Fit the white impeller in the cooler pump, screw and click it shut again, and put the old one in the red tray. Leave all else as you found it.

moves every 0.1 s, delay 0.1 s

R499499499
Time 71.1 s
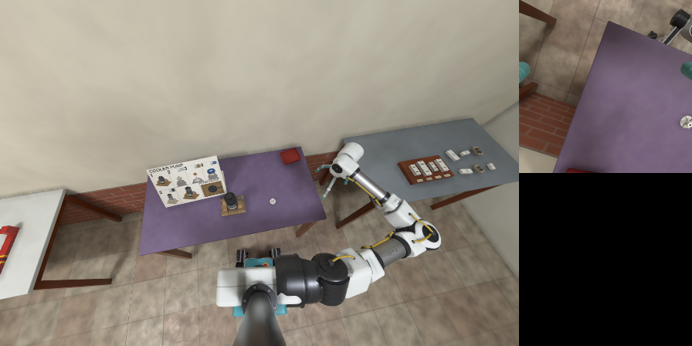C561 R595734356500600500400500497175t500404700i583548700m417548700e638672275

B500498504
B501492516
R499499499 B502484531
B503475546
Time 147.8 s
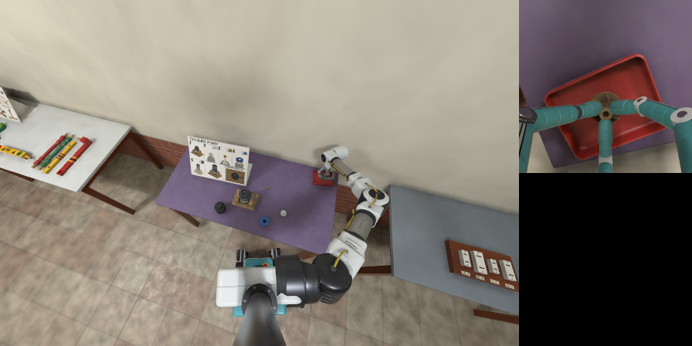C561 R613791395500600500452500587010t500489700i510506699m490506699e613682309

R499521499
R498519499500499500500
R499515498t500506498i493495497m506496498
Rt500502499i498498499m502499499
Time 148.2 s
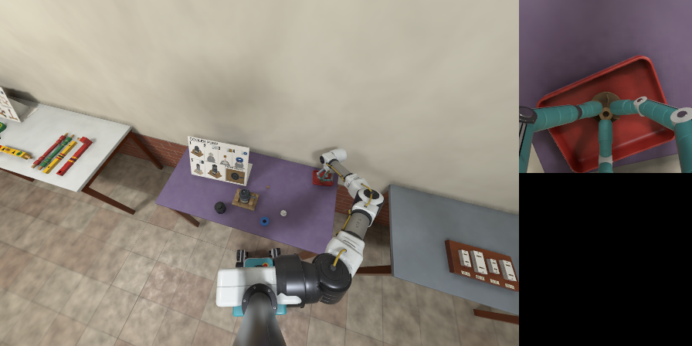C561 R613797395500600500451500587010t500489700i510506699m490506699e610686310

R499503499500501500500t500499500i501500500m499500500
R499500499t500499500i501501500m499501500
Rt500498500i502501500m498501500
Rt500498500i502501500m498501500
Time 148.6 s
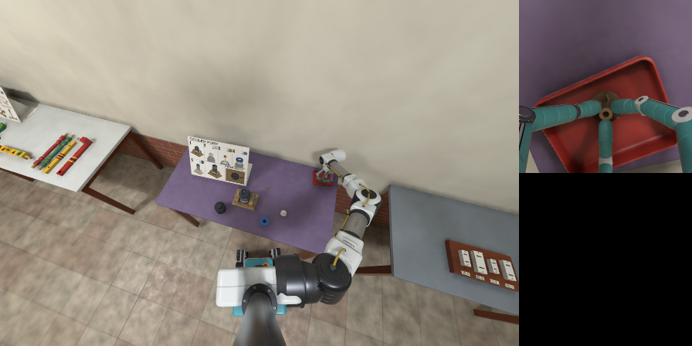C561 R613799395500600500452500588014t500487700i512507700m488507699e609686311

Rt500493500i505503500m495503500
hold
hold
R499492498500496500500
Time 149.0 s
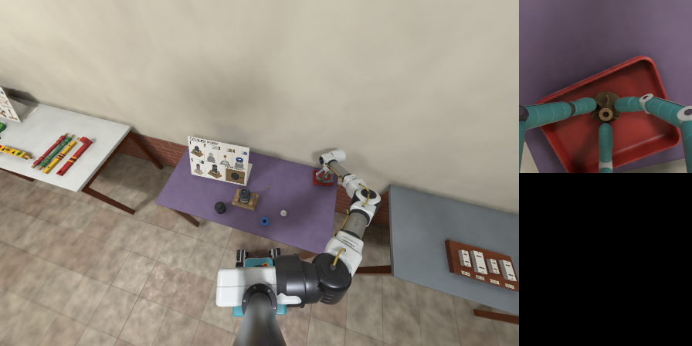C561 R613799395500600500452500588026t500481700i516510700m483510699e609686311

R498486497500492500500i501500500
R492478492501488500500
R483473485501486500500
R469474474500484500500e526482481
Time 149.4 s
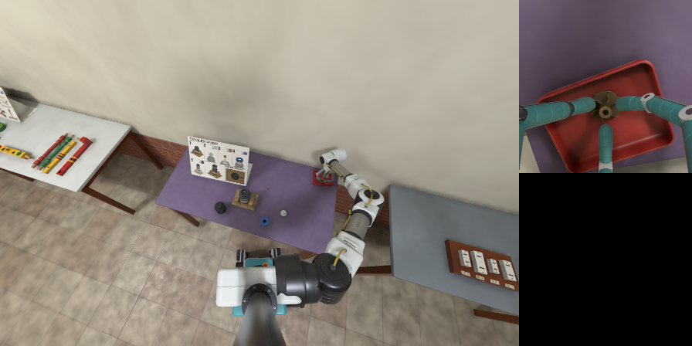C561 R611794394500600500443500582027t500480700i517510700m483510699e613684308

R458477464500482500500e528483476
R448483456499480500500e525486477
R444487453500479500500e522491477
R442490451499478501500e517493481
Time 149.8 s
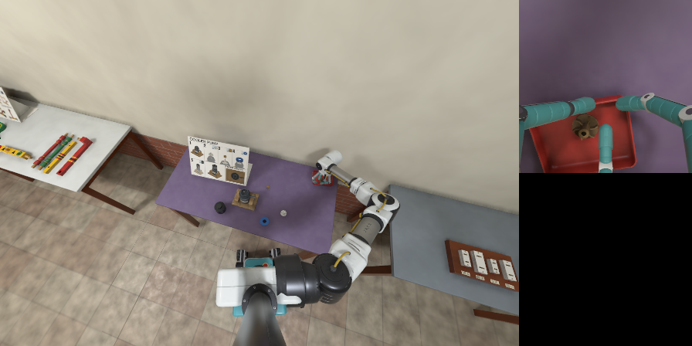C561 R598788383501600500428500570027t500480700i517510700m483510699e622678301

R441492451500478501500e513495485
R441494450499477501500
R441496450499476500500
R441497450499476500500
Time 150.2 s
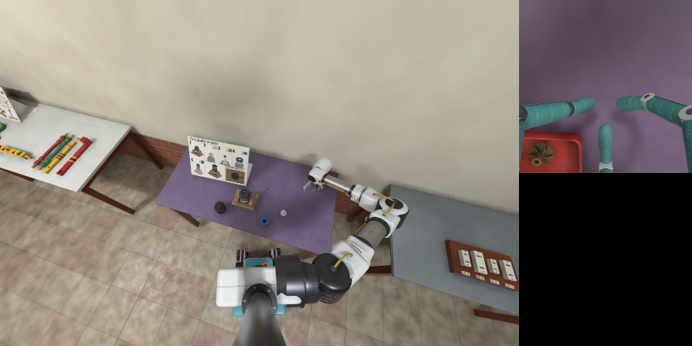C561 R580787369500600500414500551027t500480700i517510700m483510699e625677297

R441498450500476500500
R441499451500476501500
R442499451500476501500
R444501453499476501500
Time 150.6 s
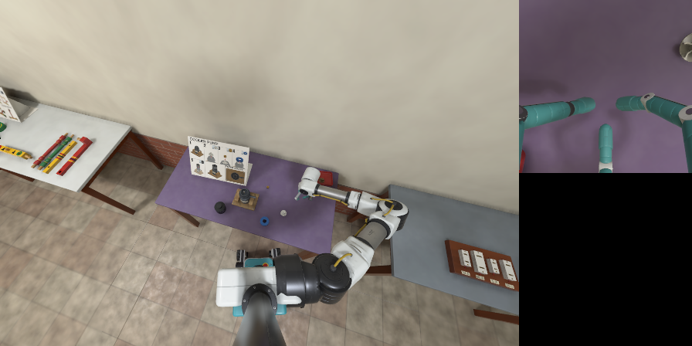C561 R563786354500600501404500527027t500480700i517510700m483510699e625679296

R447502455499477500500e491510508
R453503461500479500500e490508510
R459504465500480500500
R466505471500481500500
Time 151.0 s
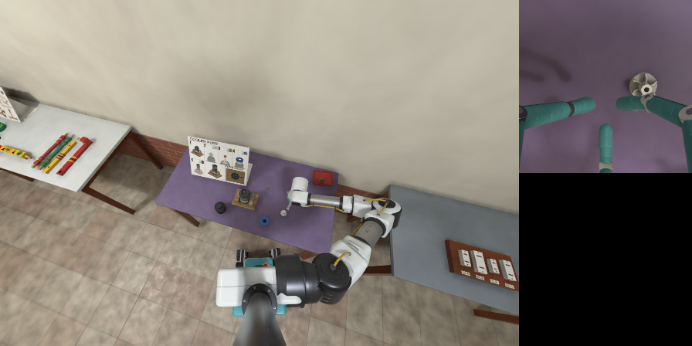C561 R548788342500600500400500504027t500480700i517510700m483510699e622682300

R472505476500482501500
R479506483500484501500
R486506488499487500500
R492505493500491500500
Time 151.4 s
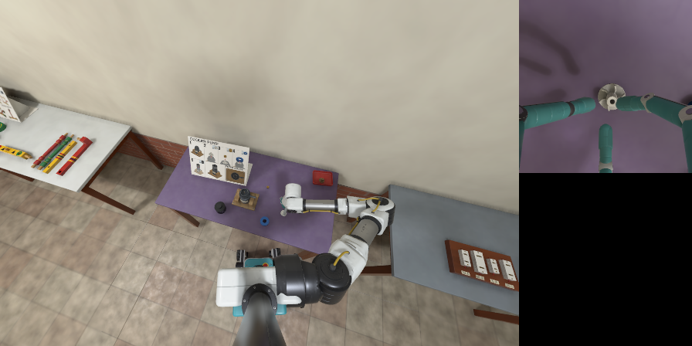C561 R541790336500600500401500487027t500480700i517510700m483510699e620685302

hold
hold
hold
hold
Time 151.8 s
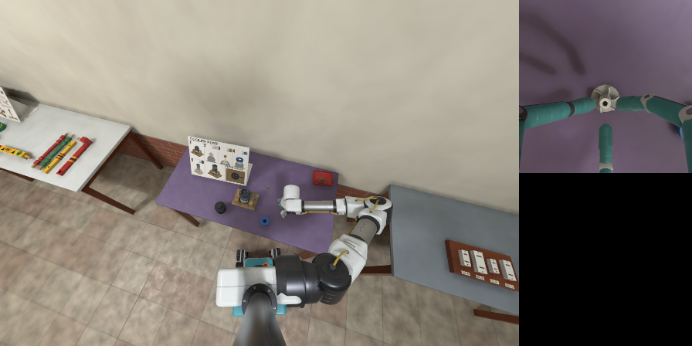C561 R540791335500600500402500482027t500480700i517510700m483510699e619685302

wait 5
R499505500
R498511501
R498518500
R498521500
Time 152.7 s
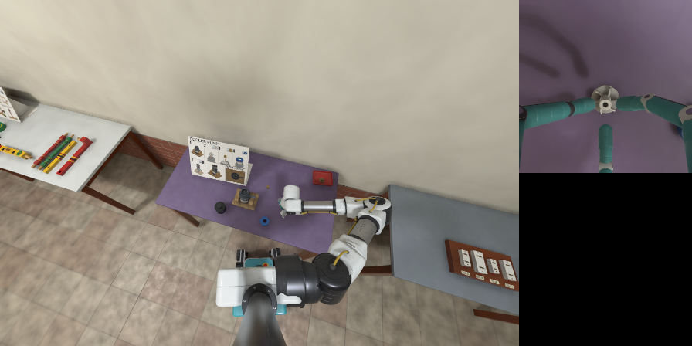C561 R540793335500600500402500483027t500480700i517510700m483510699e618687302

R499520499500499500500
R498516499t500503500i497499500m501499501
R499510499t500506500i495497500m503498501
hold
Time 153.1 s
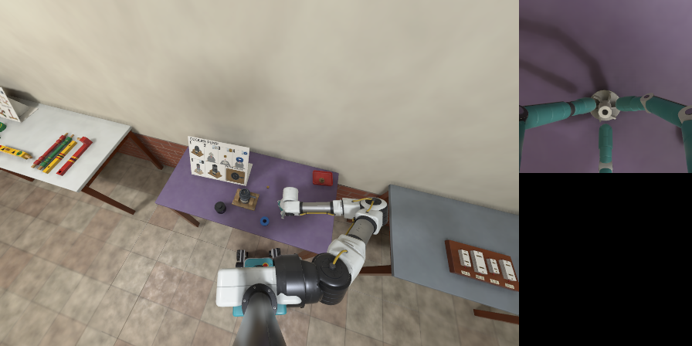C561 R540799335500600500402500482022t500484700i515509700m484509700e617689303

R499501499500501500500t500506500i495497500m505497500
Rt500506500i495497500m505497500
Rt500506500i495497500m505497500
Rt500502499i498499499m502499499
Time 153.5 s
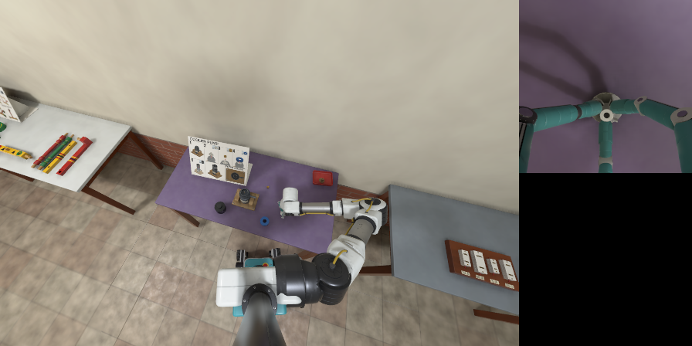C561 R540799335500600500402500482012t500490700i511506700m488507700e617690303

Rt500505498i493496497m507496497
Rt500507496i490494495m510494495
Rt500507497m510494496
Ri491495497
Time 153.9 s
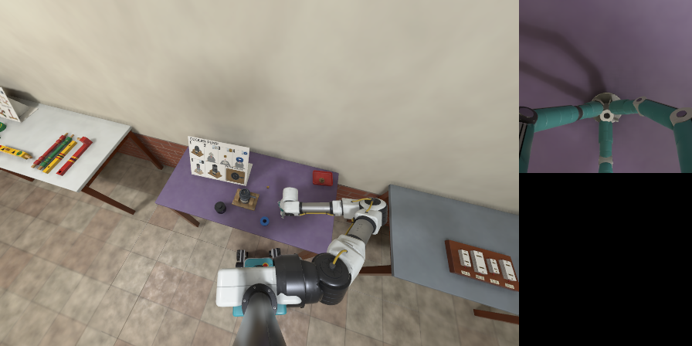C561 R540799335500600500402500483010t500490699i510505699m489507700e617690303

R499498499i491496497
R499493499i491497497
R499486499
R498473500
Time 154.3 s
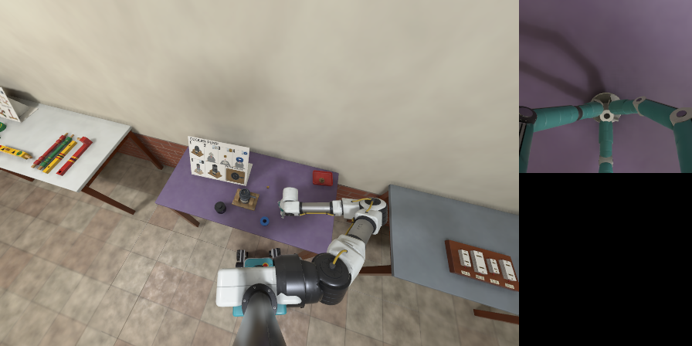C561 R540798335500600500402500483010t500490699i510505699m489507700e617689302

R496461500
R490448503e505476506
R481439506500501500500
R471435510
